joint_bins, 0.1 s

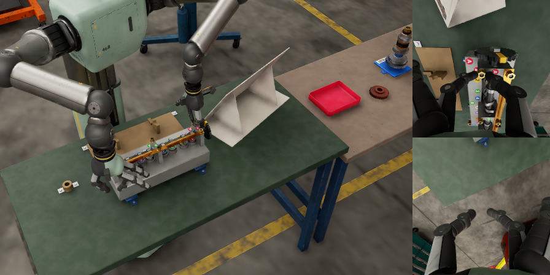R joints 127 46 -131 88 -77 25 71, 576 -375 320, 1 1 -100, 58 81 1, 20, tips 0 -19 145, 23 103 129, 0 18 147, -23 103 129. L joints 109 25 -123 123 -60 1 -15, 416 113 163, 0 -1 -100, 95 -31 0, 12, tips 0 16 145, 23 -104 128, 0 -13 146, -23 -104 128. Torso joints 856. Base. Camera 1395 -800 1438, -49 49 -72, 71 70 0

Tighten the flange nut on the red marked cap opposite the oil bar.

128 128 128 128 128 128 128 41 128 128 128 128 128 128 128 128 128 128 128 128 130 129 130 129 127 130 129 29 128 129 127 128 128 128 128 126 128 128 128 128 128 128 128 128
